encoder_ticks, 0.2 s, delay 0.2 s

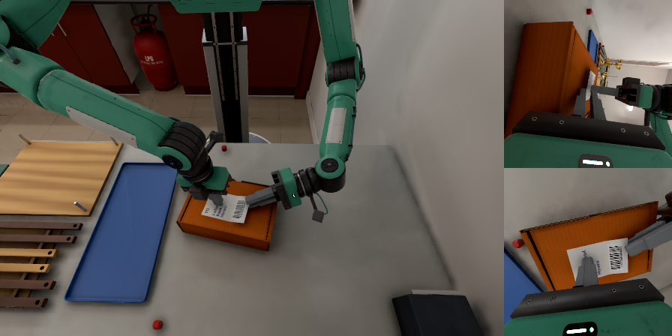R joints 68 23 -98 87 -108 61 85, 581 -23 85, 5 20 -98, 29 93 21, 0. L joints 20 21 -29 77 100 -60 -4, 592 63 89, 15 -95 -29, -10 -30 95, 9. Torso joints 786. Base. Camera 868 48 619, -58 4 -81, 6 100 0
2826,2306,934,3033,815,2746,3015,0,2270,2285,1719,2922,3190,1364,2005,9,786,0,0,2048

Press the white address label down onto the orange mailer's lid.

2822,2303,932,3026,815,2742,3010,0,2274,2294,1730,2912,3203,1349,1999,12,785,0,0,2048
